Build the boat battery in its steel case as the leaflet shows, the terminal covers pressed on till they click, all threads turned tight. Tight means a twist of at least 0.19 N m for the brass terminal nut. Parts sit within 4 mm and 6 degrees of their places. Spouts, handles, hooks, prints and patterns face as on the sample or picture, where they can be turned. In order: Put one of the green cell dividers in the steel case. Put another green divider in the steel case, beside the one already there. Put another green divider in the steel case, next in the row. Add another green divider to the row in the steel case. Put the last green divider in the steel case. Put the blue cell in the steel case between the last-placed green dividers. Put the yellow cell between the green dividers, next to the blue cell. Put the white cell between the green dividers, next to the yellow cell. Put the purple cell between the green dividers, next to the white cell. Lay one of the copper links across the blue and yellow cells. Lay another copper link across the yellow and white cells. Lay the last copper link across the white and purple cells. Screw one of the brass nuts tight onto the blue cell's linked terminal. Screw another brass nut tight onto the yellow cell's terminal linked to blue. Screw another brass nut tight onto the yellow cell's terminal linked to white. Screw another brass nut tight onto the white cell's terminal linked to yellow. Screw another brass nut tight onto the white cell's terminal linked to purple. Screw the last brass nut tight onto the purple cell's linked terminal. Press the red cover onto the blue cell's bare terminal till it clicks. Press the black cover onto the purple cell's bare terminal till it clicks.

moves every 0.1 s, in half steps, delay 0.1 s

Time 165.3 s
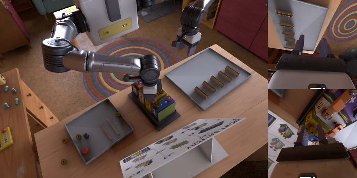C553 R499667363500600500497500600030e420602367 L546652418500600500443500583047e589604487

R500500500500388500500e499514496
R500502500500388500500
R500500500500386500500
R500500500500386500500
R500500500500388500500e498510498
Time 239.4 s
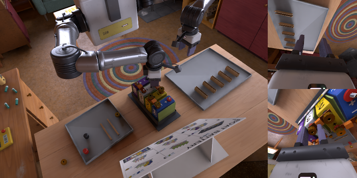C553 R505667383500600500497500400029e426609367 L546652418500600500443500583047e589603487

hold
hold
hold
R500500500500504500500
R500500500500530500500
R500500500500558500500
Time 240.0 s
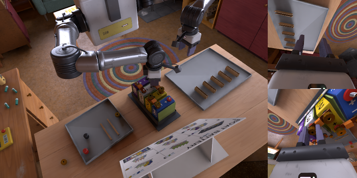C553 R505667383500600500494500400022e426609367 L546652418500600500443500582047e589603487

R500500500500586500500e501484504
R500500500500604500500
R500500500500610500500
R500500500500612500500e505478507
R500500500500614500500
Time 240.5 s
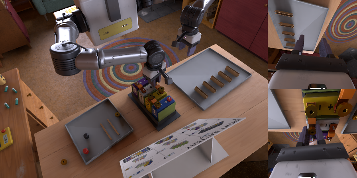C553 R505667383500600500420500440022e426606368 L546652418500600500443500582047e589604487

R500500500500614500500
R500500500500614500500
R500500500500612500500e505482507
R500500500502612500500
R500500500502614500500e505476509
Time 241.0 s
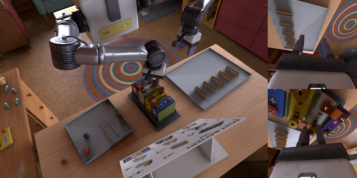C553 R505667383500600500408500540022e427601369 L546652418500600500443500583047e589604487

R500500500500614500500
R500500500500612500500
R500500500500612500500e508474513
R500500500500614500500
R500500500500614500500
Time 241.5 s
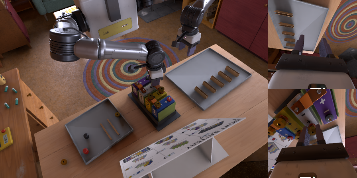C553 R505667383500600500489500599022e428595372 L546652418500600500444500583047e589604487

R500500500500612500500
R500500500500612500500e511470518
R500500500502612500500
R500500500502614500500
R500500500500610500500e514468524
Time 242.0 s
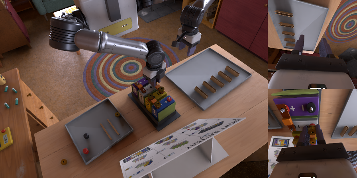C553 R505667383500600500580500560022e431587376 L546652418500600500443500582047e589604487

R500500500500596500500
R500500500500576500500
R500500500500544500500
hold
hold
